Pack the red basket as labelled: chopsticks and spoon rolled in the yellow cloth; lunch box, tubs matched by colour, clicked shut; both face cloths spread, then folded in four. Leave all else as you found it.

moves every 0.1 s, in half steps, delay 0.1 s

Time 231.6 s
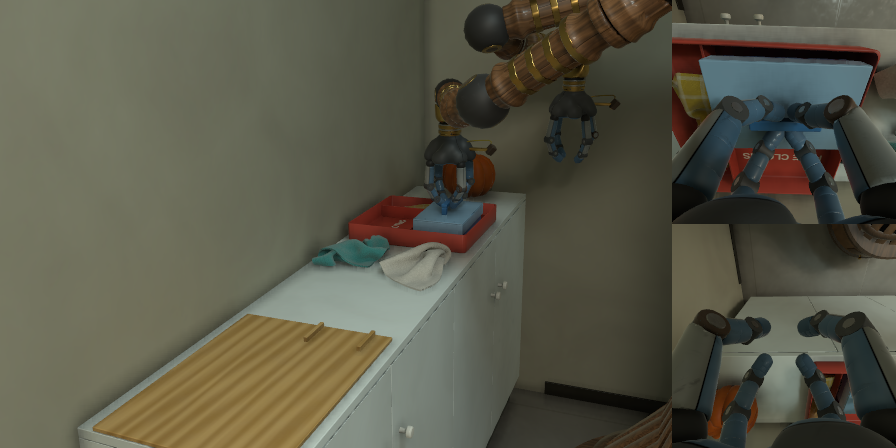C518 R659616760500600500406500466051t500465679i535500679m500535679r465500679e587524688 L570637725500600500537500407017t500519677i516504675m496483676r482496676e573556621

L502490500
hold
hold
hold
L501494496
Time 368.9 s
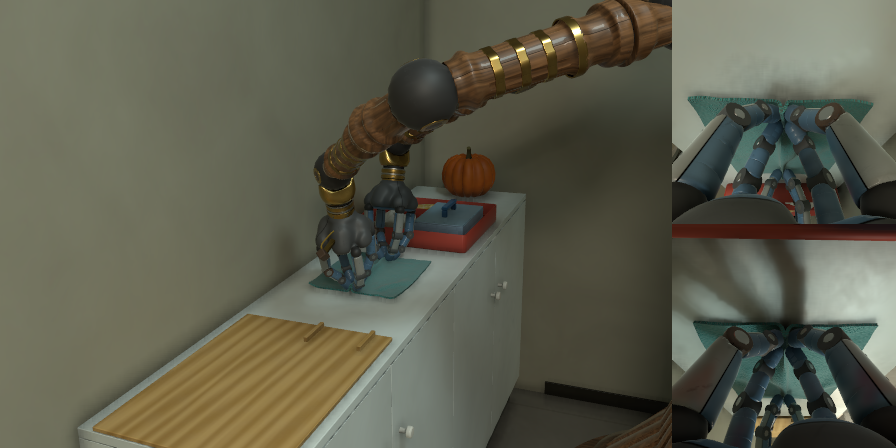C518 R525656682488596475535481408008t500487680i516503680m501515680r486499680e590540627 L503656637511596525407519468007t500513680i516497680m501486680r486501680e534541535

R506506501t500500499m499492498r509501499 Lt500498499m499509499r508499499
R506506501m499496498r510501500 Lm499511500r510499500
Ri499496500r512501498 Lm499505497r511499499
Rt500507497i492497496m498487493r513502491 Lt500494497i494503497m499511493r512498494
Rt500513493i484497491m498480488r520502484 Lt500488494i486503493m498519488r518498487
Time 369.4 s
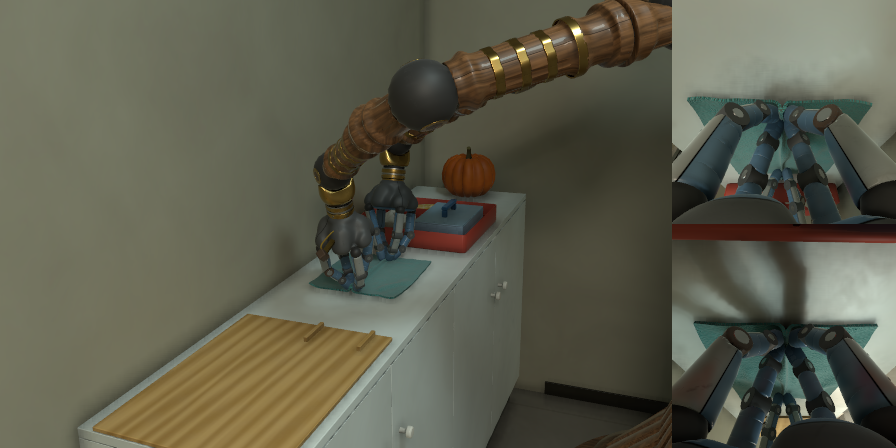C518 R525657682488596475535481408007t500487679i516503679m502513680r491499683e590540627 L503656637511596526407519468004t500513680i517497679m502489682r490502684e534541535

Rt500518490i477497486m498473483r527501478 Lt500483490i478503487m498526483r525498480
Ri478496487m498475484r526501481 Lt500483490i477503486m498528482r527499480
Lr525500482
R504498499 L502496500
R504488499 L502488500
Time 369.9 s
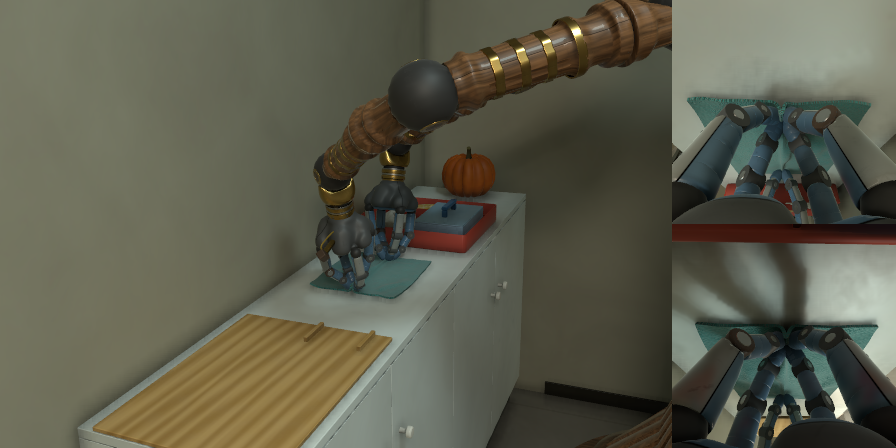C518 R525657682488596475535480408002t500490678i515504678m502511679r492501680e590540627 L503656637511596525407520468001t500511679i515496678m502490681r491500680e534541535

R504480501 L502480498
R504474501 L502474498e496486501
R504472501t500515491 L504474499
R502472502 L504474499
R502480502 L502480500
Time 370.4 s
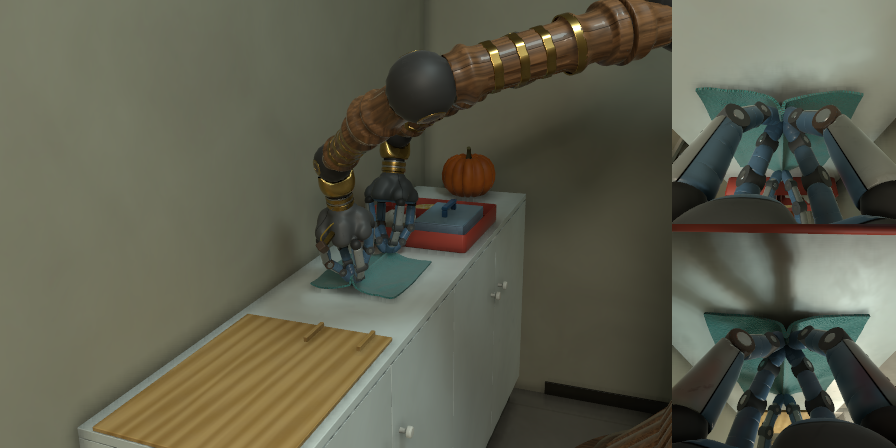C518 R525650682488596475535481408001t500490678i515504678m502511679r492501680e590536625 L504651637511596525407519468001t500511679i515496678m502491681r491500680e534536533

R502490500
hold
R502498502 L502498502
hold
R502494502 L502492502
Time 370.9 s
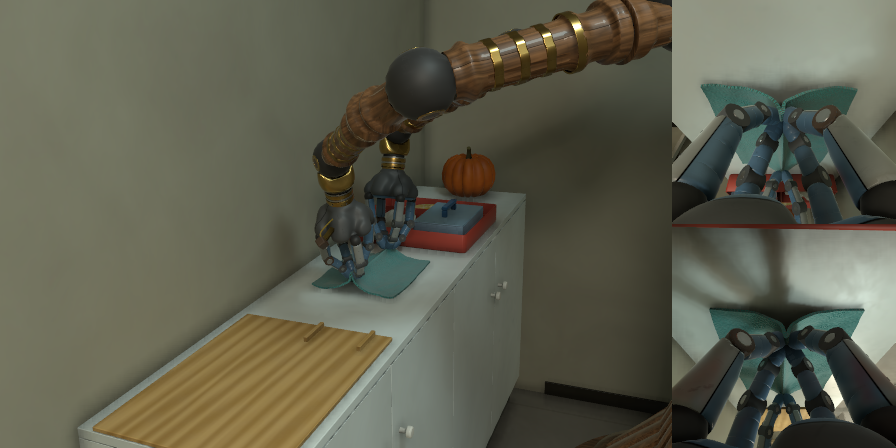C518 R525649682489596475535480409001t500490678i515504678m502511679r492501680e590535625 L503650637511596525407520468001t500511679i515496678m502491681r491500680e534536533

R502486502 L502484500
R500476502 L502474500
R500466502 L500466500500502500500
R500460502 L500460500e495478505
R498458500 L500456500
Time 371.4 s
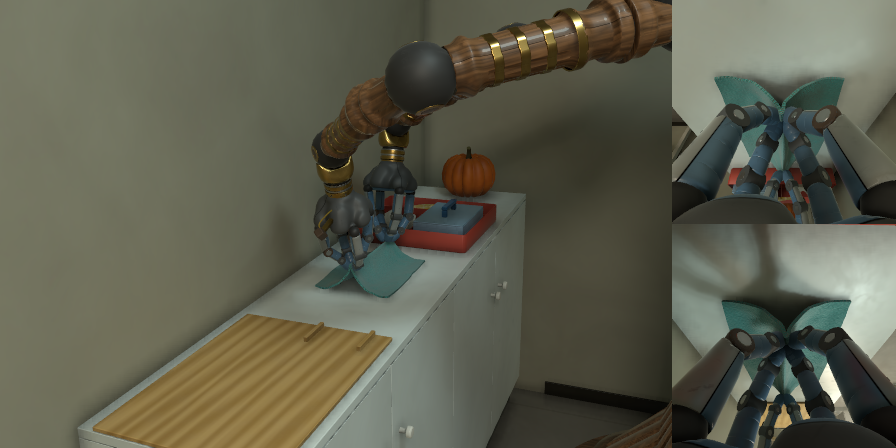C518 R525643683488596475535481408001t500490678i515504678m502511679r492501680e590531623 L503643637512596525407520469001t500511679i515496678m502491681r491500680e533532532

R494456501 L496454501
R490454501 L492454499
R486456502 L488456500
R482458500 L484458500e497482506
R482464502 L482462500
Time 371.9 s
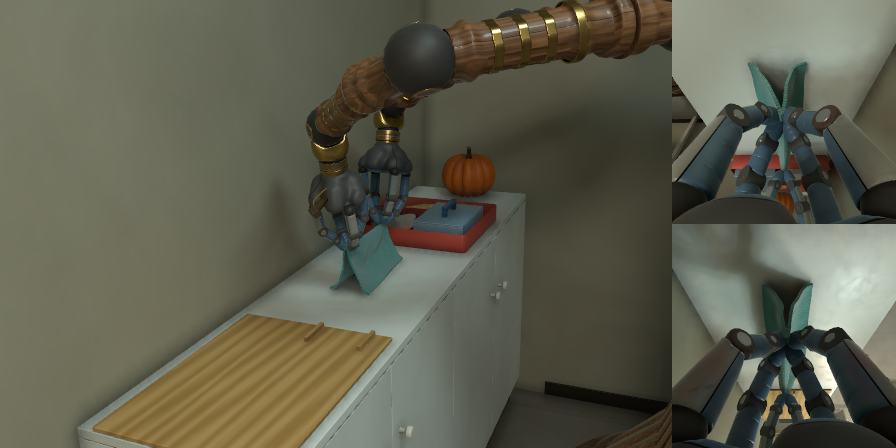C518 R521631682489596475535480408001t500490678i515504678m502511679r492501680e589525623 L500631637512596525407519469001t500511679i515496678m502491681r491500680e533525530

R482468502 L484466502
R486474502 L486474500
R492480501 L490480499
R496488501 L496486501
R500494500
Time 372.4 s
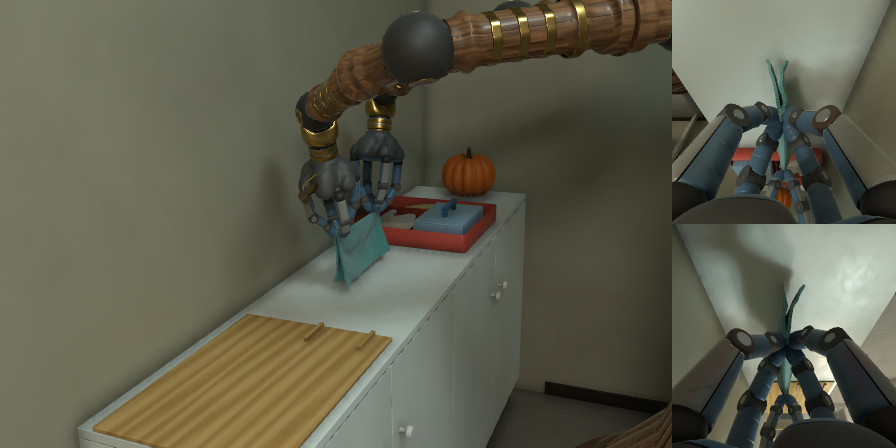C518 R517625683489596475535480408001t500490678i515504678m502510679r492501680e588522624 L496625637512596525407520469001t500511679i515496678m502491681r491500680e532523531

hold
hold
hold
hold
hold
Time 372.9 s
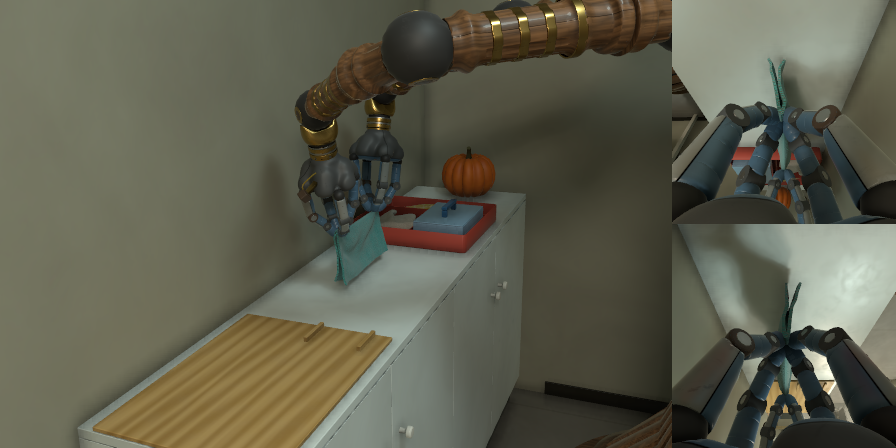C518 R517625683489596475535480409001t500490678i515504678m502510679r492501680e588521624 L496625637512596525407520469001t500511679i515496678m502491681r491500680e532523531

hold
hold
hold
hold
hold
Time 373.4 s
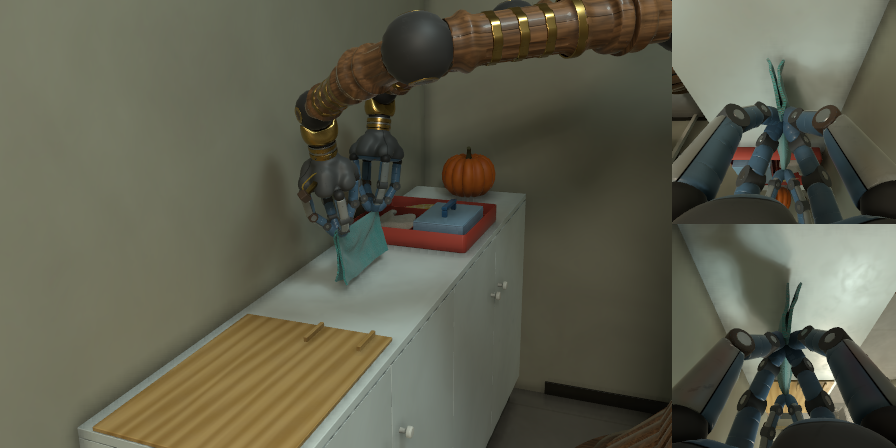C518 R517625683489596475535480409001t500490678i515504678m502510679r492501680e588521624 L496625637512596525407520469001t500511679i515496678m502491681r491500680e532523531

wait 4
L502498500
R504504501 L502504500
R504512501 L504512499
R506522499 L506522499e499514510
R510528499500500502500 L510526497500498502500
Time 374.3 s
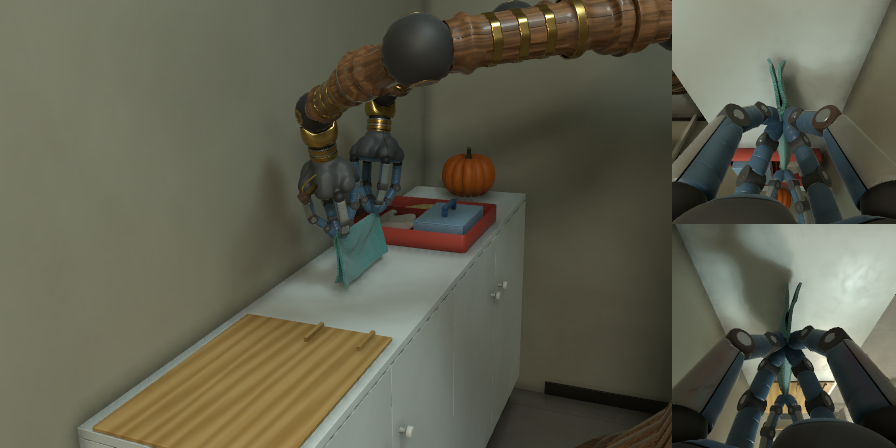C518 R517627683489596475535480409001t500490678i515504678m502510679r492501680e588523625 L496627637512596525407520469001t500511679i515496678m502491681r491500680e532524531

R518526496503500504500 L517526494501498504500
R527522490503500508500 L527522488503500506500
R532516486503500510500e516516466 L533516488503500510500
R534512485505500509500 L536512485503500510500
R537512487505500507500 L536512485503500510500e507498475
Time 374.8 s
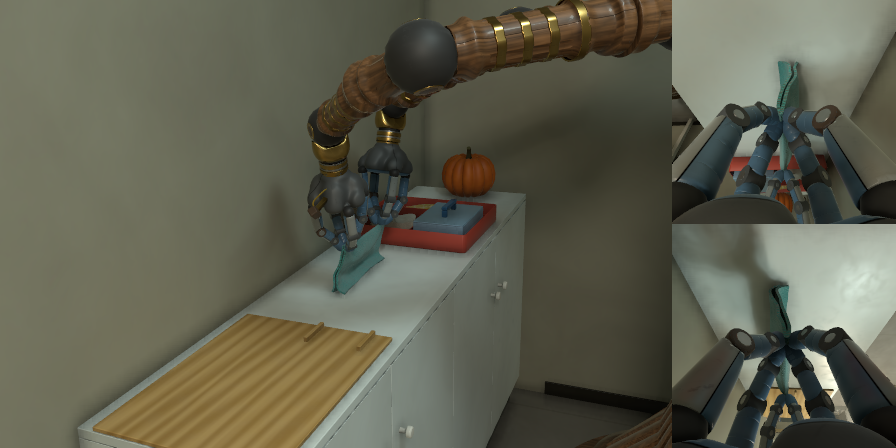C518 R522634680483596477536485408001t500490678i515504678m502510679r492501680e592526616 L502634634507596527406515469001t500511679i515496678m502491681r491500680e534525525

R537512487505500509500 L534512485503500510500e507492475
R537512487505500509500 L534512485503500510500
R536512485505500509500 L534510485504500512500
R536512485507500509500 L536510485504500512500
R536514485507500509500 L536512485504500512500
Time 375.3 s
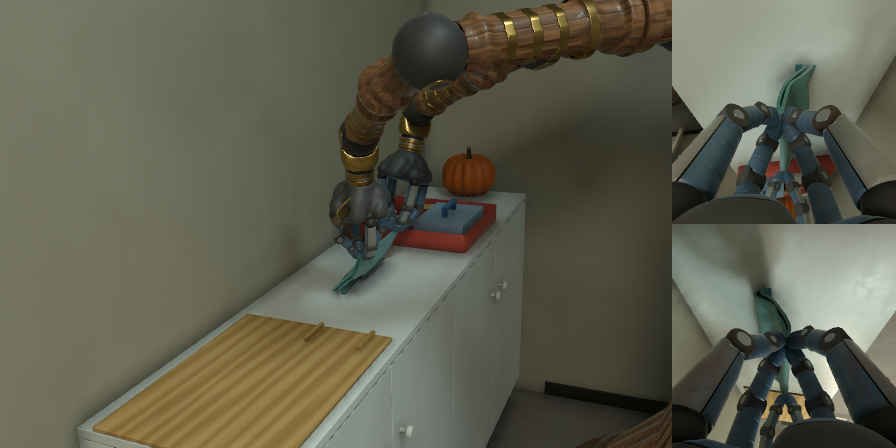C518 R531637676475595482538493408001t500490678i515504678m502510679r492501680e598527605 L510637630497595531405507469001t500511679i515496678m502491681r491500680e536523517

R533516488508500511500 L534516485504500512500
R531520488506500511500 L531520488504500512500
R531522488505502509500 L531522488504500512500e510522483
R529524490507502509500 L529524488503498510500
R529526490507500509500 L529524488503498510500
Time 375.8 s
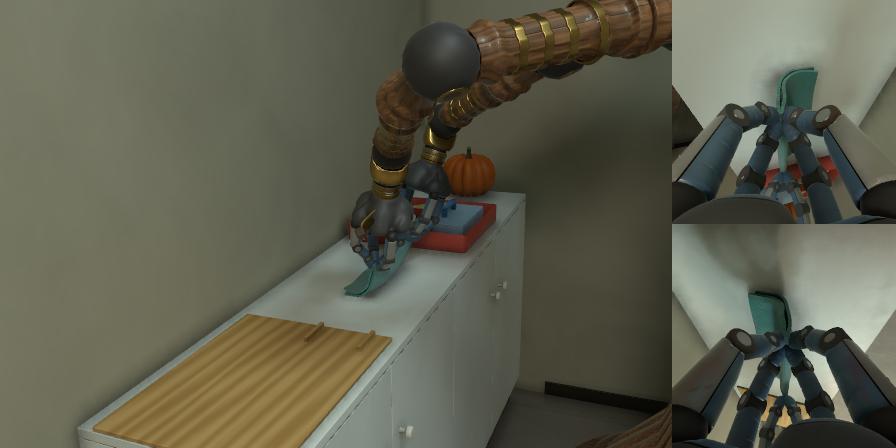C518 R539643672465593488537502407001t500489678i515504678m502510679r492501680e606532595 L518643626487593534405498469001t500511679i514496678m502491681r491500680e539528511

R529526490505500509500 L529526488501500510500
R529526488505500507500 L527526488501500510500
R527526490505500505500 L527526490501500510500
R521522491505502505500 L525524491501498508500
R519520493 L519518491
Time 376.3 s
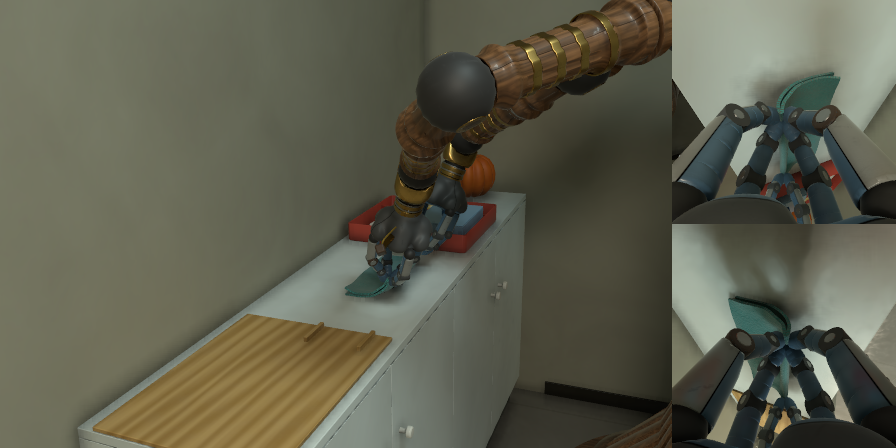C518 R546650669459591493537509407001t500489678i515504678m502510679r492501680e613539589 L525650623479591536406491469001t500511679i514496678m502491681r491500680e544540505

R516514496502500502500 L513514494501500504500
R512510496502500502500 L512510496
L508504499
hold
hold
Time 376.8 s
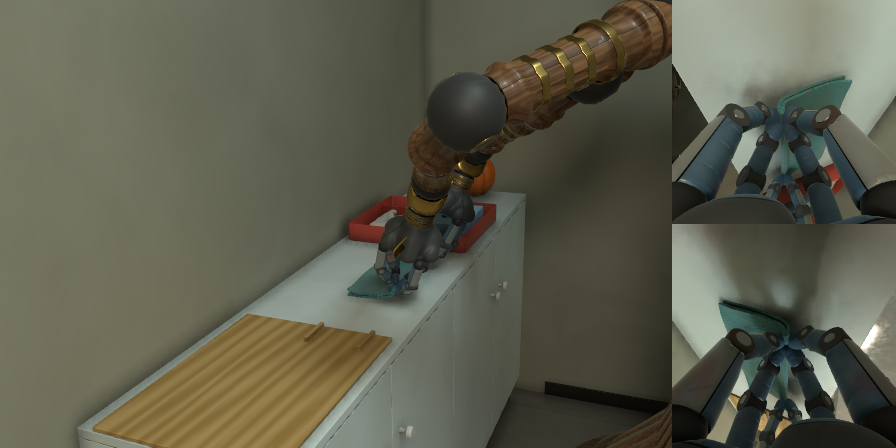C518 R548653668457590495536512407001t500489678i515504678m502510679r492501680e615541587 L527653622477590537406489468001t500511679i514496678m502491681r491500680e546543504

R504500501500500498500t500512492i483496489m498481487r520499486 L502498500498500500500t500487492i482504489m498522485r520500486
Rt500496498i500496496m498500495r500499495 L502498500496498499500t500504497i499504496m498502494r500500494
R502498502499500496500t500480500i518496500m498523500r474499501 L502498500496498497500t500519500i518504500m498478499r474500501
R502496502499500496500t500477501i524496502m498528501r470500501 Lt500523501i525503501m499469500r470500500
R502496500499500496500t500475501i524498503m499528503r473500501 L504498501498500498500t500524501i524501502m499470501r472499501
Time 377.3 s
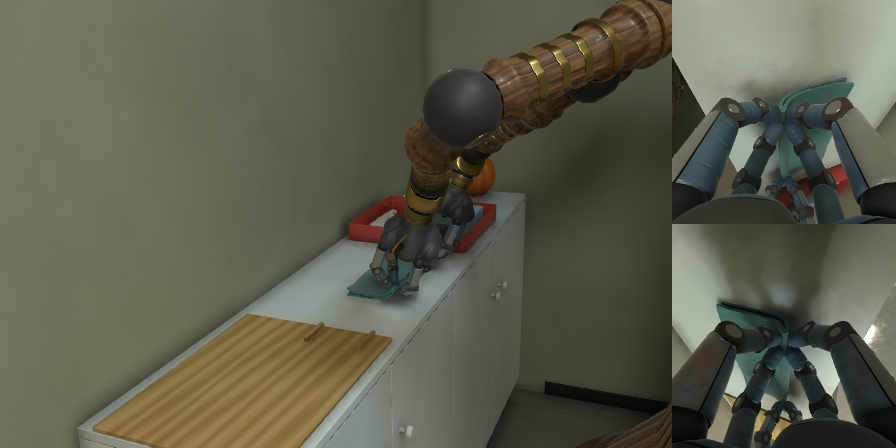C518 R548653668460591495536510407034t500472678i528500677m500526678r474500679e614540588 L527653622478591534406489467032t500528679i528500677m500476679r473500679e544542505

R504498497499500496500t500487501i513500502m500514502 L504498501496500497500t500513500i513500501m500484500r486500500
R502498500499502496500t500495500i504500500m500506500 L504496501496500497500i504500501r495500500
R502498502499502496500m500501500 L504498501497500496500m500499500
R502498500499500496500 L502498500497500496500
R504498499499500496500 L502498500496500497500t500499500
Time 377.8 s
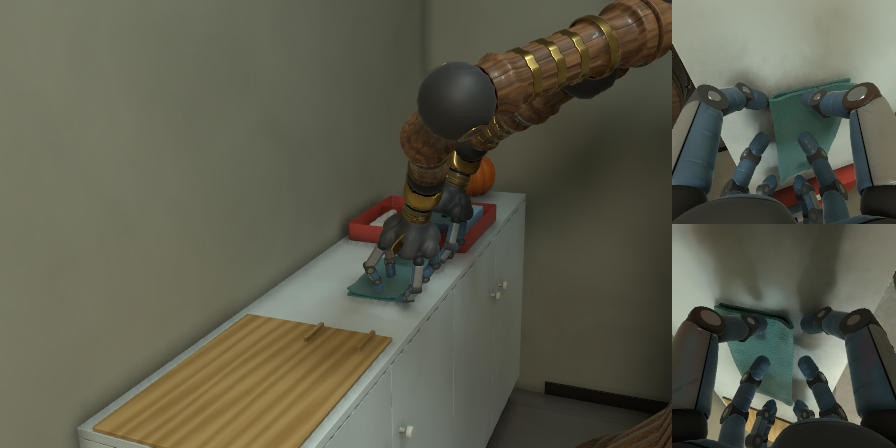C518 R549653668464593495536509407060t500460679i540500679m500540679r460500679e613538589 L528653622481593531406492468061t500540679i540500679m500460679r460500679e543539508

R502498500499500496500
R502498502499500494500 L504498501498500498500
L504498501497498496500
R504498499499500496500 L504498501496498497500
R504498499499500496500
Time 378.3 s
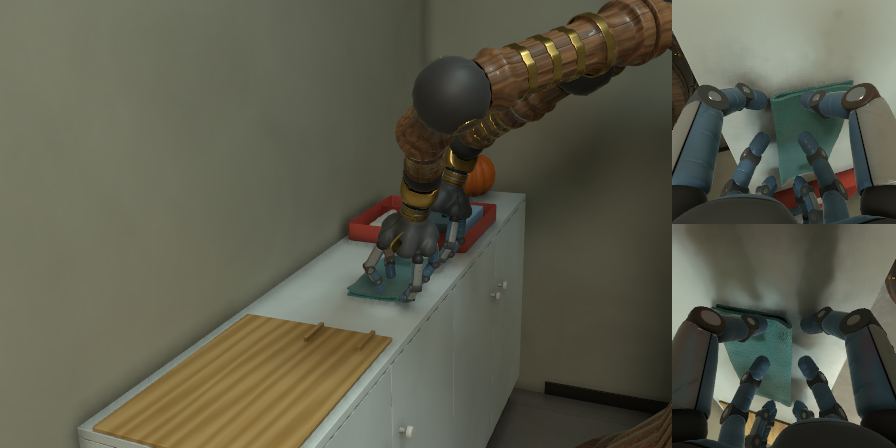C518 R549653668468594494536507407060t500460679i540500679m500540679r460500679e612537589 L528653622483594528406493467060t500539679i540500679m500460679r460500679e541537510

R502498500499502496500 L502496502498500498500
R502498500499502496500 L502496500497500496500
R502498500499500496500 L502498500496500497500
hold
L502498502
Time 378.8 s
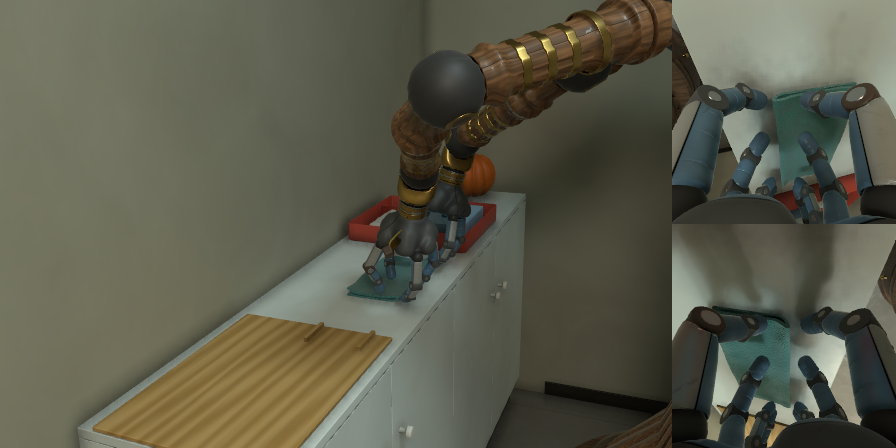C518 R549653668471596494536505407060t500460679i540500679m500540679r460500679e611536590 L528653622486596526406495467060t500539679i540500679m500460679r460500679e540536512

hold
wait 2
R502486502t500494500i506500500m500506500r494500500 L502490500
R502472500t500488500i512500500m500511500r488500500 L502482500
R498458498500506500500t500489500i512500500m500511500 L502474500
R492454497498514498500 L502468498
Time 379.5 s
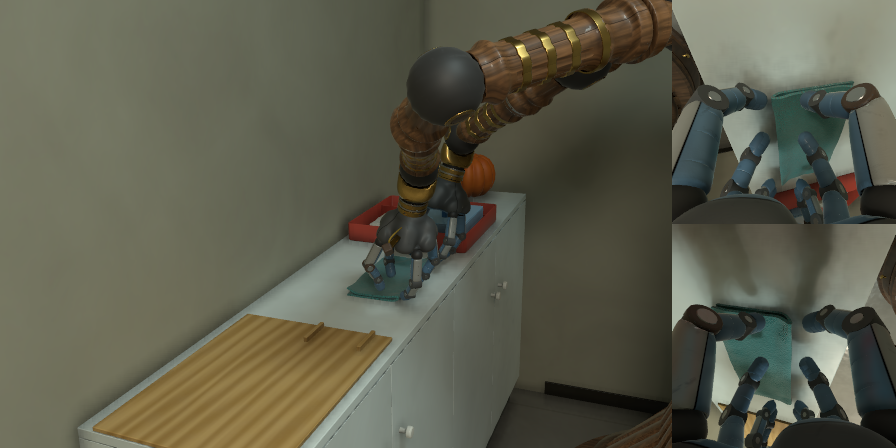C518 R549649668471595494535505407076t500452679i547500679m500547679r453500679e611532589 L528651621485596526406494467060t500539679i540500679m500460679r460500679e540534512

R481460492496524499500i503500500 L497464490500500498500
R474472489496532497500 L490466485499500494500
R472482486496534497500 L485470480499500492500
R472486488496536499500 L481472476497500492500e499458492
R472488488496536499500 L480476474497500492500e499460494
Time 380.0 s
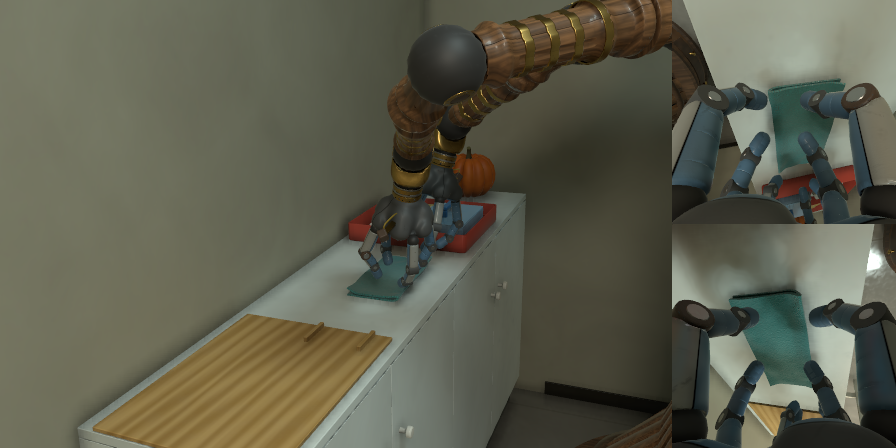C518 R542641665472596498510501400084t500448679i552500679m500552679r448500679e609521589 L525642617489596525406498467060t500539679i540500679m500460679r460500679e540524508

R472490488496536499500 L480478474497500490500e501466492
R472492488494534499500 L482480474497500490500
R474492489494534499500 L480478474497502490500
R476494489494536499500 L480478472497502490500
R476498487494536499500 L480480472497500490500
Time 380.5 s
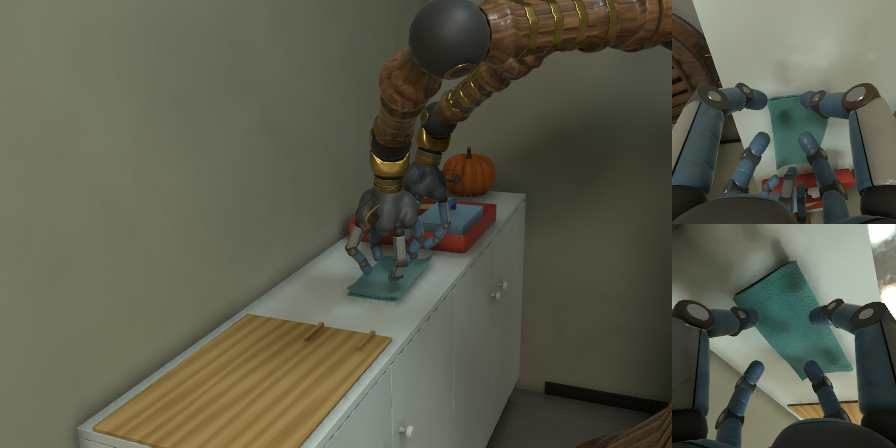C518 R534639662474596503476496403085t500448679i552500679m500552679r448500679e607514591 L519637610498597522406505468060t500539679i540500679m500460679r460500679e541516505

R478500489494536499500 L480480472497500490500
R481500490494534501500 L480480474497500492500
R483502490494534501500 L480480474497500492500
R485504490494536501500 L478480473499500492500e505496489
R483504490494536503500 L478480473
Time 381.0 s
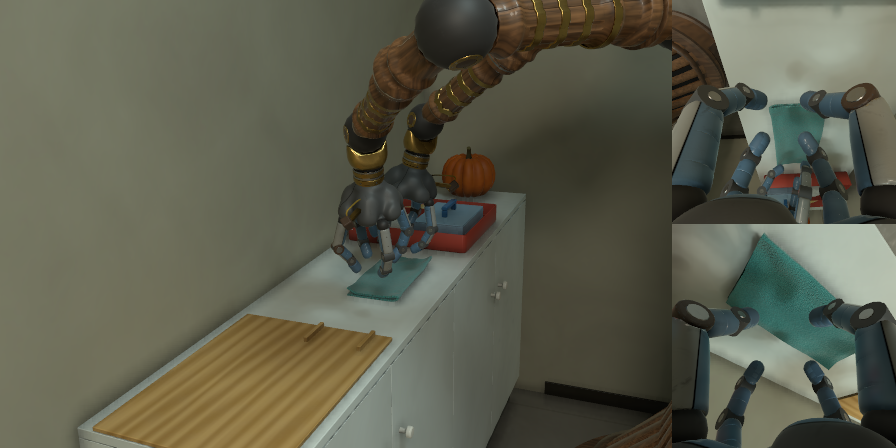C518 R528640659476597506445491417085t500448679i552500679m500552679r448500679e606512593 L514632602506598520406513467060t500539679i540500679m500460679r460500679e543514502

R485506490494534503500 L478482473499500496500
R485508490494534501500 L478484473501500496500
R485506490494536501500 L476484473
R485506492494536503500 L479484475502500498500
R485506492494534503500e495510505 L479484475502500498500e508500487
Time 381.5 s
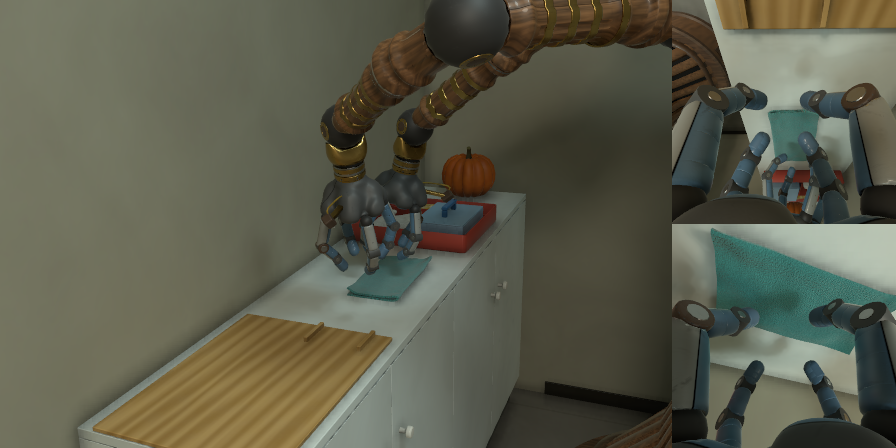C518 R523642656477597509420486441085t500448679i552500679m500552679r448500679e605514594 L507627595510597521407516468060t500539679i540500679m500460679r460500679e545514497

R487506494494530503500e495522507 L481484476502500500500e508500487
R489504493494526501500e497520504 L484486482502500500500e506506487
R493502495496520501500 L488490485502500500500e503508494
R496502497498514502500 L493494491e502504498
L497494496
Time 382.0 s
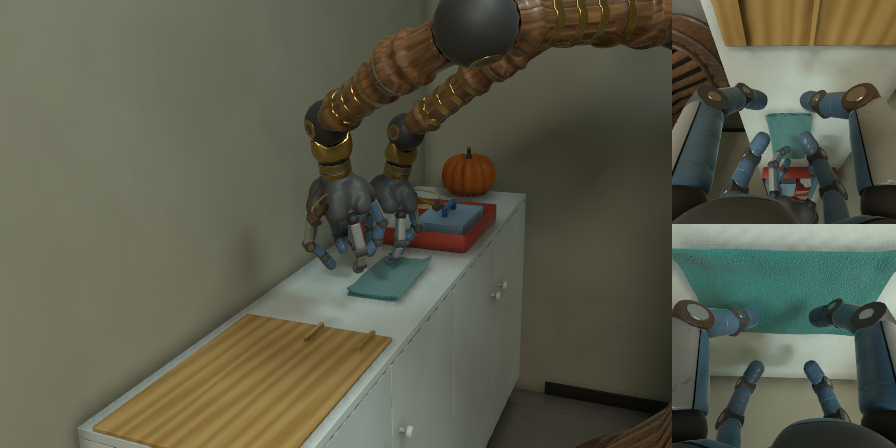C518 R519644654478597510409483463085t500448679i552500679m500552679r448500679e604516595 L502624589511597523407518468060t500539679i540500679m500460679r460500679e547513494

hold
hold
hold
R502512502
R502528502
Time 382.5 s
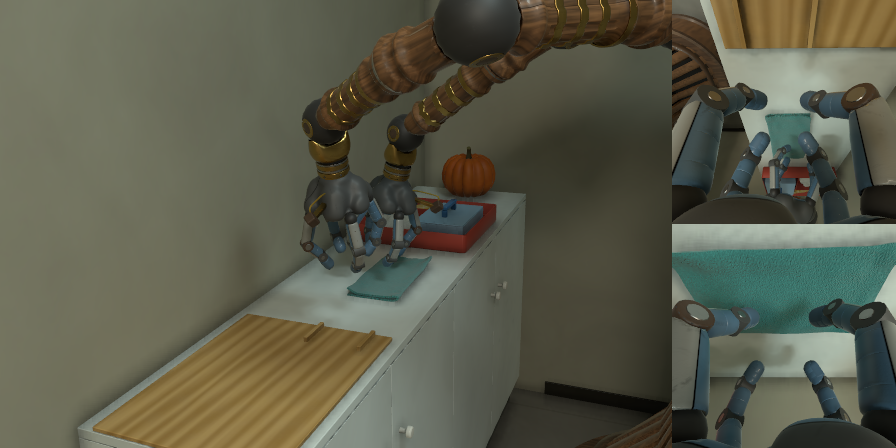C518 R519644654478597510408483464085t500448679i552500679m500552679r448500679e604517595 L501624589511597523407518468060t500539679i540500679m500460679r460500679e547513494

R502534502
R502532500
R504532499
R504530499
R504516501
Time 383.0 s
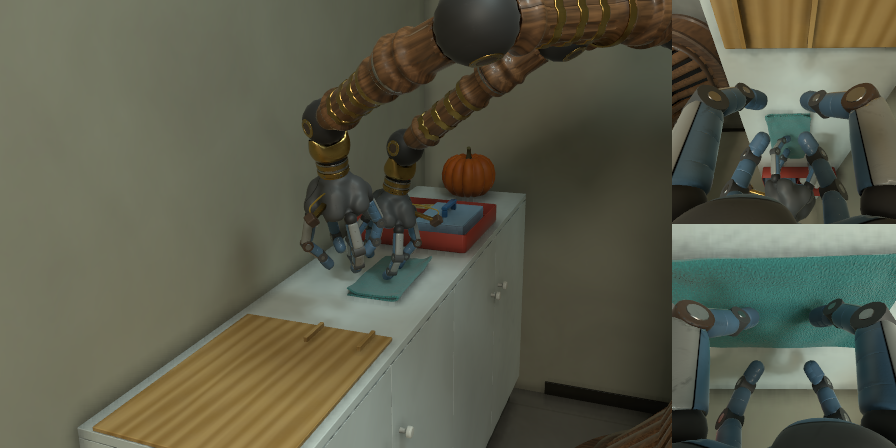C518 R519654654478597511408483464084t500448679i552500679m500552679r448500679e603524597 L501624589511597523407518468060t500539679i540500679m500460679r460500679e547513494

hold
R502504502
Rt500499501i501499501
hold
hold
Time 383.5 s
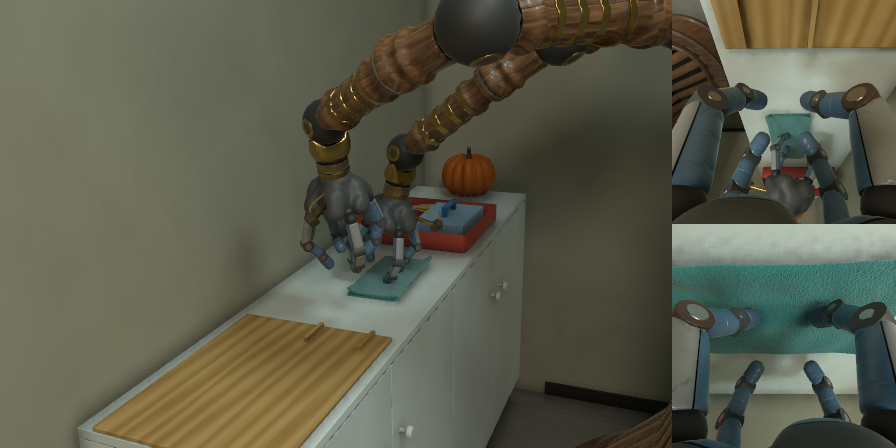C518 R519655654478597510408483464084t500449679i552500679m500552679r448500679e603524597 L501624589511597523407518468060t500539679i540500679m500460679r460500679e547513494

R504504499t500504500i496500500m500495500r505500500
R506504499t500505500
R508506499t500505500i496499500m500495500
R508504499501500504500t500504500i496499500m500495500r504500500
R508504499t500504500i496499500m500495500r504500500
R508504499t500504501i496499501m500495500r504500501
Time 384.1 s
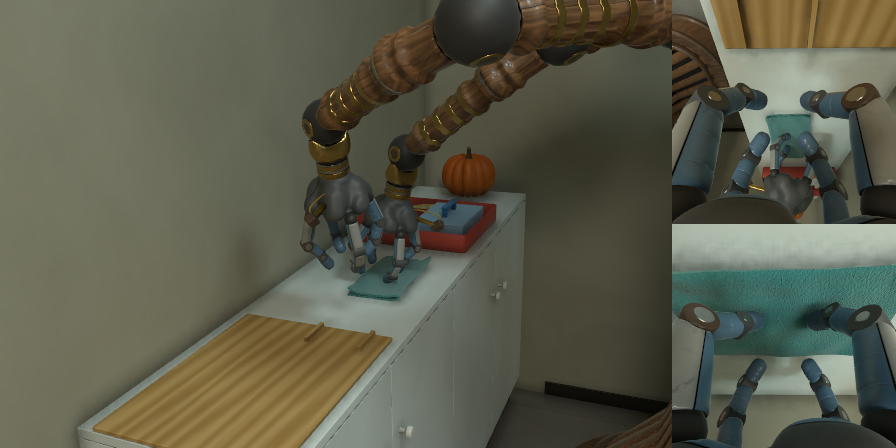C518 R520655653477597510408482465070t500456678i546501678m500545679r454500679e604524596 L501624589511597523407518468060t500539679i540500679m500460679r460500679e547513494

R508504499500500502500t500503501i497499501m500495500r504500500
R508504499t500504501i496499501m500495500r505500500
R508504497501500504500t500504500i496498500m500495500r506500500
Rt500505500i495498500m500495500r505500500
R506504499t500504500i496498500m500495500r505500500
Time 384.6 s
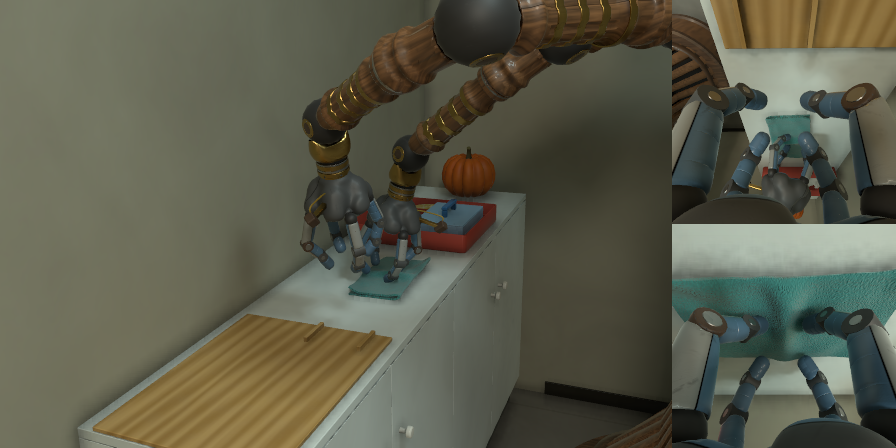C518 R521655653476597511408481465055t500463678i539502678m500538679r461500679e605523595 L501624589511597523407518468060t500539679i540500679m500460679r460500679e547513494

R508504501502500502500t500504501i496499501m500495500r506500500
R508504499t500503501i496499501m500495500r505500500
R508504499500500502500t500504501i496498501m500494500r506500500
Rt500504501i496498501m500494500r506500500
R506504499t500504500i496498500m500494499r506500499
